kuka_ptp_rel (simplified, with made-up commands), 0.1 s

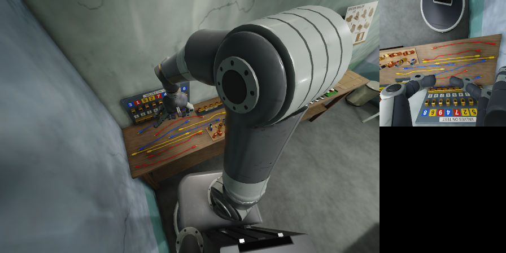R joints -34 7 -11 120 -20 61 -88, 462 156 393, 4 -6 -100, -12 99 -7, 28, tips 0 -27 158, 30 125 157, 0 25 160, -30 125 157. Torso joints 908. Base. Camera 10 149 965, 56 -6 -83, -11 -99 0

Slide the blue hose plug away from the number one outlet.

PTP_REL {A1 0.78, A2 1.08, A3 2.09, A4 -0.99, A5 -1.52, A6 0.84, A7 -0.58}
GRIP(27.7)
